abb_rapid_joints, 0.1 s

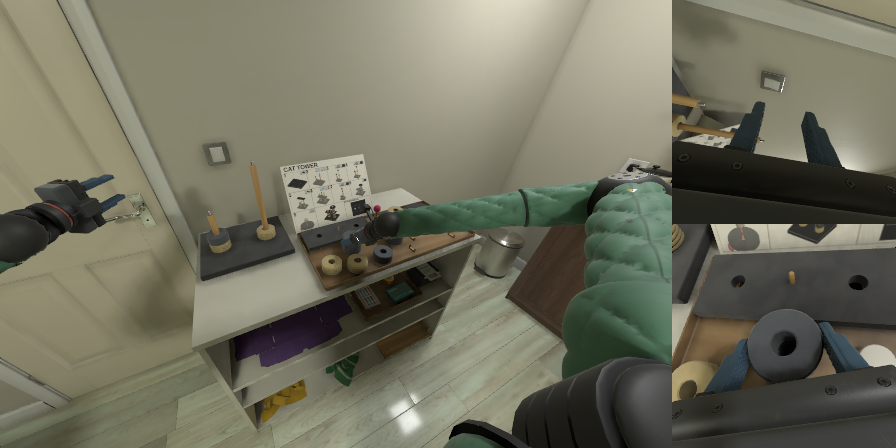R joints 97 70 -119 118 -142 32 59, 768 -357 921, 70 26 -67, 35 -94 0, 78. L joints 60 67 -57 119 15 -25 -25, 840 296 1221, 90 -43 0, 0 0 100, 44. Torso joints 692. Base. Head -22 34. Camera 143 -34 1470, 76 -31 -57, -38 -93 0
T_ROB_R: MoveAbsJ [97.0,70.0,-119.3,118.4,-142.5,32.1,58.8], vmax, fine, tool0;
T_ROB_R: g_MoveTo 77.6;
T_ROB_L: MoveAbsJ [60.3,67.0,-56.6,119.3,15.3,-24.7,-24.8], vmax, fine, tool0;
T_ROB_L: g_MoveTo 43.5;
Set_torso [692.3];
Set_base [0.0,0.0,0.0];
Set_head [-22.2,34.1];

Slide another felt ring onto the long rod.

T_ROB_R: MoveAbsJ [97.0,70.0,-119.3,118.4,-142.5,32.1,58.9], vmax, fine, tool0;
T_ROB_R: g_MoveTo 46.9;
Set_head [-22.1,34.1];
